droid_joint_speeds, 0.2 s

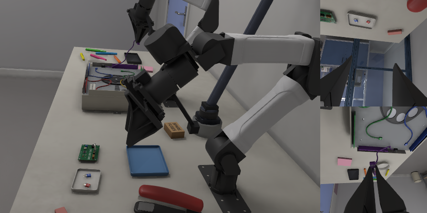R joints -21 -32 106 86 112 46, 192 -385 216, 18 -46 -87, 94 34 1, 8. L joints 1 -41 134 40 90 -6, 303 302 154, 74 -1 -68, 8 99 8, 75. Camera 403 918 489, -23 -89 -39, -97 20 10

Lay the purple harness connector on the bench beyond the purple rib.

[-1.72, -0.06, -0.27, -0.21, -0.75, -1.77, 0.96, 0.00, 0.00, 0.00, 0.00, 0.00, 0.00, 0.00]
